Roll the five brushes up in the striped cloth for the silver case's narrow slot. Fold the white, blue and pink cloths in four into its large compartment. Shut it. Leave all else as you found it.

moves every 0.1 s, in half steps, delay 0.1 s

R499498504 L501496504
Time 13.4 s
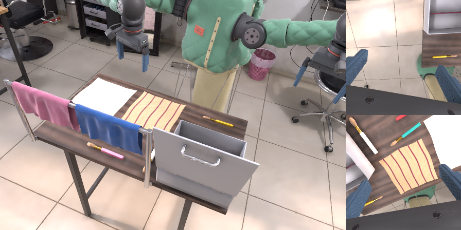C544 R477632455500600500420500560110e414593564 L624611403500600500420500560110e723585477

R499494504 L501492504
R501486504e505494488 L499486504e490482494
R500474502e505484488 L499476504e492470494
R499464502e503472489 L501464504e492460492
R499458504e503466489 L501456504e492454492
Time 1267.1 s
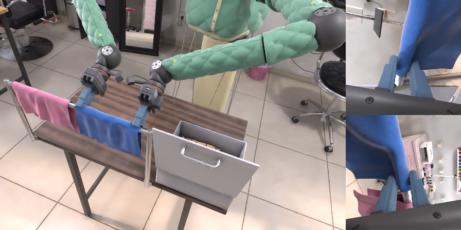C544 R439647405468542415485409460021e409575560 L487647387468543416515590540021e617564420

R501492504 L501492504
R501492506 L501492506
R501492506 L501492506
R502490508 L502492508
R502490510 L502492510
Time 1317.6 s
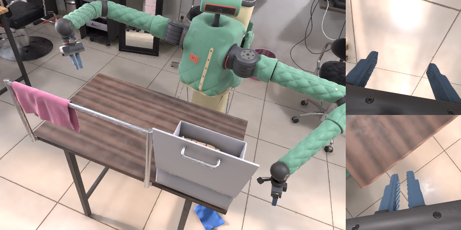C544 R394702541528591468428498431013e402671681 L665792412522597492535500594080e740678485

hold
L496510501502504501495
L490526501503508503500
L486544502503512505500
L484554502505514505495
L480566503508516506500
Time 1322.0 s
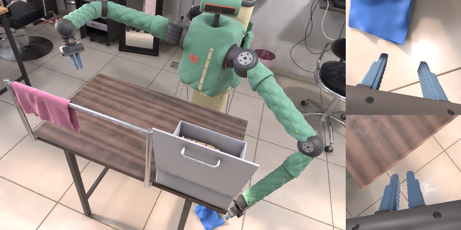C544 R394702541528590468428498431013e402672681 L632887428486599501585511552050e693720445

L501516520484500519500
L501514518486500516495e529528532
L500512515487500516500
L499512511489500513495
L502512508491500513500
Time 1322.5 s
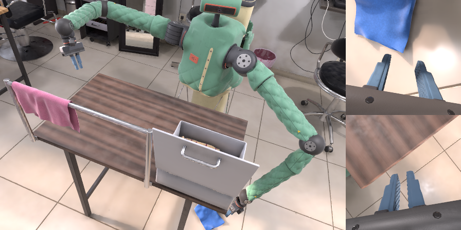C544 R394702541528590468428498431013e402672681 L632891433472595489582530549035e701726454

L500510506490500511495
L500510506488500511500
L499510504488500511495
L499510502489500513500
L496510501489500513495
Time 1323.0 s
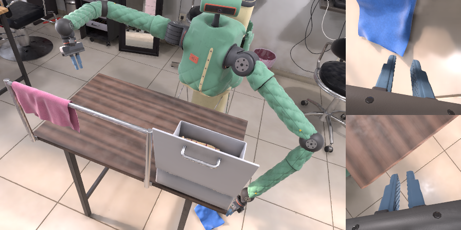C544 R394702541528590468427498431013e402672681 L632895434462591481579542545025e709734465

L499512502491500513500
L498514499489500513500
L496516499489500515500
L498518499488500518500
L495520497487500522500
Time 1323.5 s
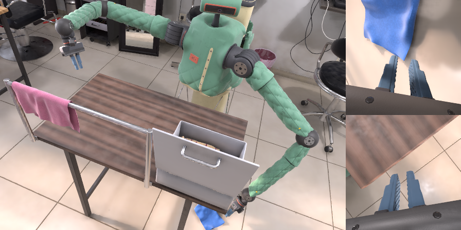C544 R394702541528590468428498431013e402672681 L631898434453584474574554541020e716746482

L498524499489498521500
L498522499488498519500
L497518497490500517500
L498516500491500515500
L498512499492498510500
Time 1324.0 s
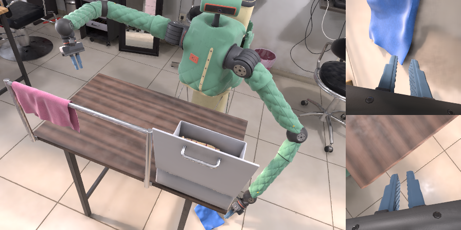C544 R394702541528590468427498431013e402672681 L630904433438571466562571535020e717763503

L496510501496500507500
L498502499497500505500
hold
hold
hold
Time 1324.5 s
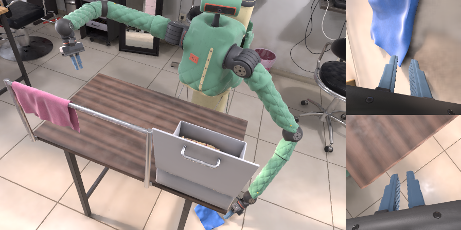C544 R394702541528590468428498431013e402672680 L630906433435567464558574533020e715769510

L496504493
L492508484
L485508481
L481506482
L480504487
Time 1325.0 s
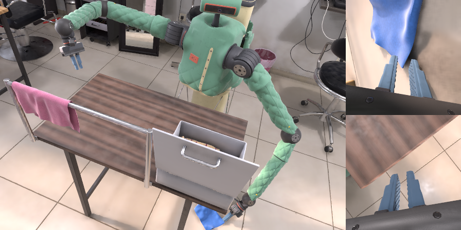C544 R394702541528590468428498431013e402672681 L628908430435567464558574533020e712770508

L479502489
L485502498
hold
hold
hold
L495502497501500498504
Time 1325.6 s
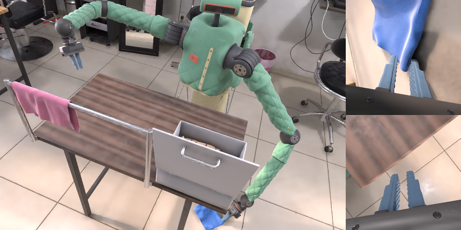C544 R394702541528590468428498431013e402672680 L625908429435567464559574533020e710771506

L495502497504500491500
L493502498509500485500
L493504498510500483500
L494504500512500481500
L496504499511500479500
